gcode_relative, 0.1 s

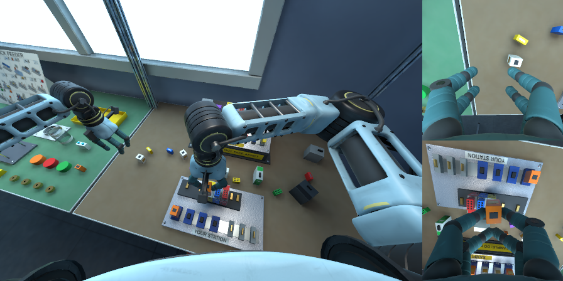R 295 -9 159, -1 0 -100, 18 98 0, 15, tips 18 -14 130, 19 17 131, -19 5 127, -19 -5 127. L 480 334 109, -1 0 -100, -33 -95 0, 47, tips 18 31 131, 19 -32 131, -19 -31 131, -19 31 131. Base. Camera 136 -4 550, 62 -5 -79, -7 -100 0

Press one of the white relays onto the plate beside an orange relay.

T1 G91 G1 X-2.2 Y-0.3 Z0.7 A0.0 B0.0 C0.0 S0.1
T2 G91 G1 X-1.9 Y-0.4 Z1.2 A0.0 B0.0 C0.0 S46.6
M100 (base) -18.2 5.2 -2.3
